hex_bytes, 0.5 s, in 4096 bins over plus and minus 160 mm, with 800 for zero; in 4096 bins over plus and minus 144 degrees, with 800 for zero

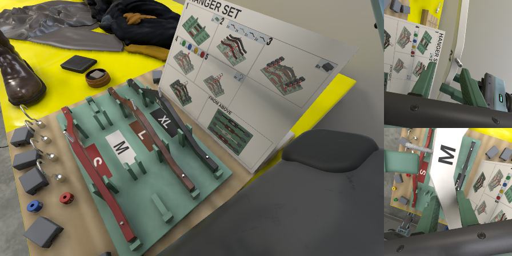R -119 0 335, -22 98 1, 34 7 94, 29. L -193 -10 324, 58 37 73, 27 -93 26, 40. Base. Head -34 52. Camera 411, 0 79 61, 100 0 0

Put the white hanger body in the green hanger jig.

801802806800800800FFF8CE8189CE7E67FD7F7A25800800800800800
